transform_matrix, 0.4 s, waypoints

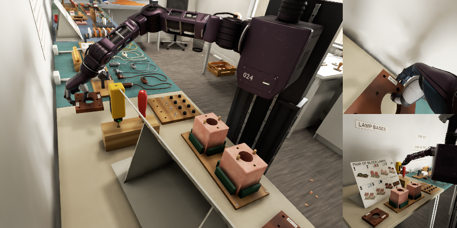R 520 -473 82, 0 0 -100, 92 -39 0, 23, tips 12 21 104, 20 56 105, 5 56 105, -8 35 47, -18 35 43. Base. Camera 768 207 519, -62 -53 -57, -70 71 10
matrix: 0.389 0.921 0.000 0.520 0.921 -0.389 0.001 -0.473 0.001 0.000 -1.000 0.082; gripper: 0.023; thumb: 0.012 0.021 0.104; index: 0.020 0.056 0.105; middle: 0.005 0.056 0.105; ring: -0.008 0.035 0.047; little: -0.018 0.035 0.043
base: 0.000 0.000 0.000

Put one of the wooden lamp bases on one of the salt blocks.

matrix: 0.374 0.927 0.000 0.520 0.927 -0.374 0.000 -0.472 0.000 0.000 -1.000 0.083; gripper: 0.009; thumb: 0.014 0.031 0.102; index: 0.020 0.051 0.104; middle: 0.005 0.052 0.104; ring: -0.008 0.034 0.048; little: -0.018 0.034 0.044
base: -0.038 0.039 -0.029
